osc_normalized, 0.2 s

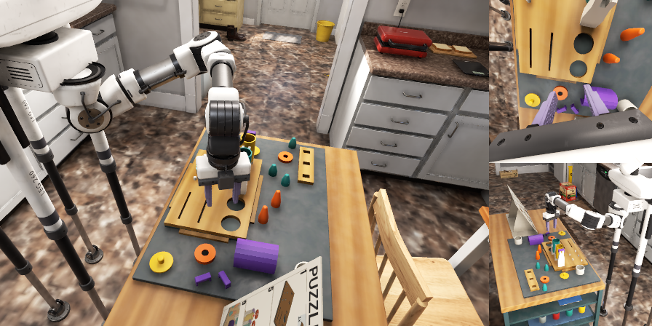R 650 -160 149, 0 0 -100, 92 38 0, 51. Base. Camera 748 -619 672, -9 75 -66, 98 17 7

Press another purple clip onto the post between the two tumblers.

[-0.020, -0.272, -0.081, -0.002, 0.003, 0.097, 0.07, 0.000, 0.000, 0.000]
